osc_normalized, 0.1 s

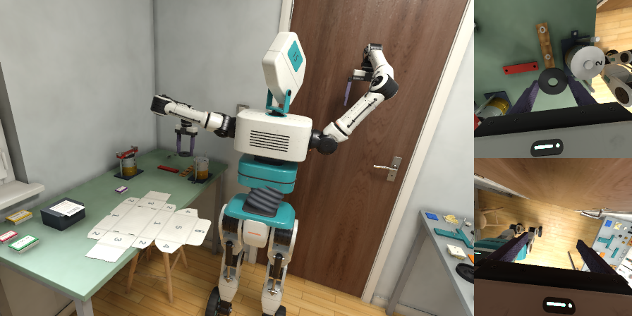R 330 -386 1357, 0 0 -100, 0 -100 0, 128. L 241 534 955, -9 0 -100, -9 -100 0, 76. Base. Camera -1157 -126 1566, 90 21 -38, 26 -96 9

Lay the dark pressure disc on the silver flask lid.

[0.000, 0.000, 0.000, 0.000, 0.000, 0.000, -1.00, 0.009, -0.048, 0.013, 0.000, 0.000, 0.000, -0.09, 0.000, 0.000, 0.000]
